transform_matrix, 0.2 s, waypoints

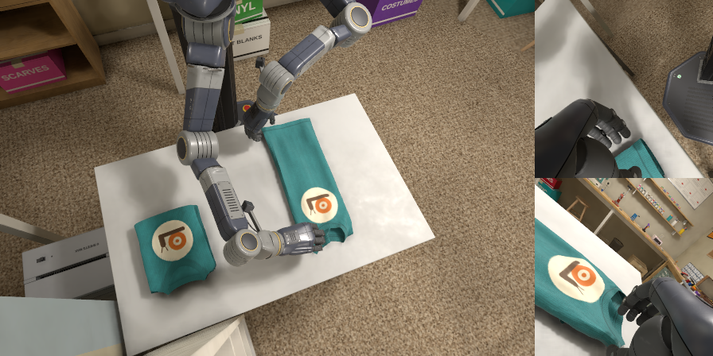R 510 -451 54, 26 21 -94, 64 70 33, 39, tips 15 20 124, 21 74 125, 4 74 125, -13 75 121, -28 76 109. L 232 -196 55, 27 31 -91, 61 67 41, 38, tips 15 -20 125, 21 -73 126, 4 -73 125, -13 -74 122, -28 -76 109. Base. Camera 478 -675 922, -16 35 -92, 87 50 4
right matrix: -0.725 0.637 0.264 0.510 0.687 0.696 0.210 -0.451 -0.050 0.333 -0.942 0.054; gripper: 0.039; thumb: 0.015 0.020 0.124; index: 0.021 0.074 0.125; middle: 0.004 0.074 0.125; ring: -0.013 0.075 0.121; little: -0.028 0.076 0.109
left matrix: -0.743 0.613 0.269 0.232 0.670 0.675 0.311 -0.196 0.009 0.411 -0.912 0.055; gripper: 0.038; thumb: 0.015 -0.020 0.125; index: 0.021 -0.073 0.126; middle: 0.004 -0.073 0.125; ring: -0.013 -0.074 0.122; little: -0.028 -0.076 0.109
base: 0.000 0.000 0.000

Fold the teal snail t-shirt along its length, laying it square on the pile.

right matrix: -0.725 0.642 0.249 0.510 0.686 0.701 0.192 -0.451 -0.051 0.310 -0.949 0.062; gripper: 0.043; thumb: 0.015 0.017 0.124; index: 0.021 0.076 0.125; middle: 0.004 0.076 0.125; ring: -0.013 0.077 0.121; little: -0.027 0.079 0.109
left matrix: -0.742 0.621 0.251 0.230 0.670 0.682 0.294 -0.197 0.011 0.386 -0.922 0.062; gripper: 0.044; thumb: 0.015 -0.017 0.125; index: 0.021 -0.077 0.126; middle: 0.004 -0.075 0.125; ring: -0.013 -0.077 0.122; little: -0.028 -0.078 0.109
